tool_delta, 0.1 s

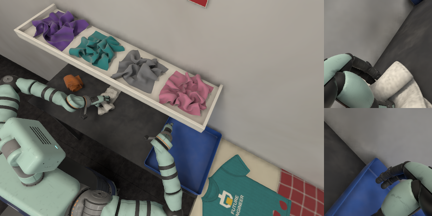R 120 870 296, 4 100 8, 46 -9 88, 68, tips 12 -1 105, 18 79 105, 3 79 105. L -230 950 491, 29 94 19, -78 34 -52, 31, tips 12 -17 104, 18 -60 105, 3 -61 105. Base. Camera 1776, 10 89 45, 99 -12 0

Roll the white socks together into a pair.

R500500500t500500500i500500500m500500500 L500498504506500500493t500497500i500504500m500505500 B500500500
